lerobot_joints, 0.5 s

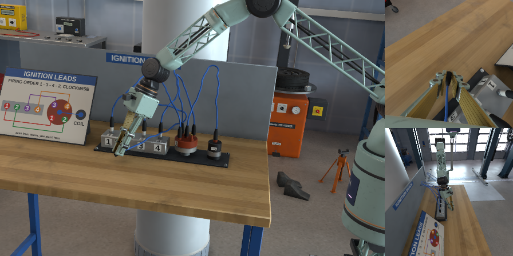R joints -2 55 79 31 30 -63, 1069 130 52, 33 27 -91, 64 -77 1, 17. Torso joints 162. Base. Camera 604 1558 692, 12 -93 -34, -99 -15 7
{"j1.pos": -2.4, "j2.pos": 54.6, "j3.pos": 78.9, "j4.pos": 31.1, "j5.pos": 29.6, "j6.pos": -62.5, "grip.pos": 9, "t1.pos": 161.8, "forward.pos": 0.0, "left.pos": 0.0, "turn_left.pos": 0.0}

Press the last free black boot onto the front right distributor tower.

{"j1.pos": -5.3, "j2.pos": 52.1, "j3.pos": 71.8, "j4.pos": 7.7, "j5.pos": 44.3, "j6.pos": -48.4, "grip.pos": 0, "t1.pos": 161.8, "forward.pos": 0.1, "left.pos": 0.0, "turn_left.pos": 0.0}
